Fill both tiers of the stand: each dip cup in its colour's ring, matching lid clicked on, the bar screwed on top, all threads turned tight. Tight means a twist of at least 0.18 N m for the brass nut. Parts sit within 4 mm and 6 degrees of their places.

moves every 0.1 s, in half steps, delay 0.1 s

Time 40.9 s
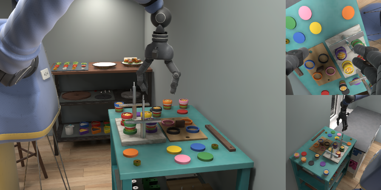C516 R519569520496600503405495532086t500440677i515547677m485550678e467463424

R558558459498502499500t500509500i500497497m500496496e526544486
R539584471498502499500t500510497e537564483
R522596484t500501500i500498499m500497498e539566486
R506606494499502497500t500504500i500496499m500496499e537564489
R500608500501502498500t500503500i500499500m500499500e534558493
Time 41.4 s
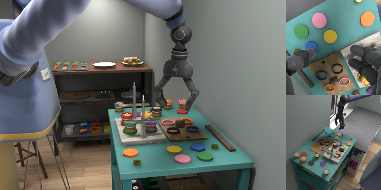C516 R532589511495600502406495533070t500450676i515543674m485543674e476477422

R497604503t500508499i500498500m500498500e533556496
R497598503500502500500t500509498i500497499m500496499e530556498
R497580501t500508498i500496499m500495499e526548498
R497558501t500505499e516536495
R497530501t500495498i500505501m500505501
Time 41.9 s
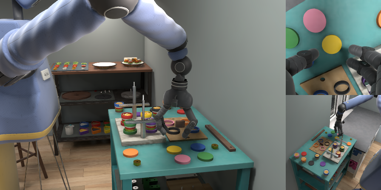C516 R532615511494600502406494535055t500461674i515538673m485538673e483488422

Rm500506501
hold
R497496503
hold
hold
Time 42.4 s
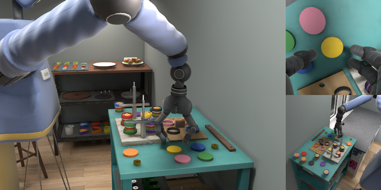C516 R531618511495600502406494535066t500455672i515543674m485543674e484489422

R499512502
R499526502
R499534502
R499534502e511536491
R497528501e511544487
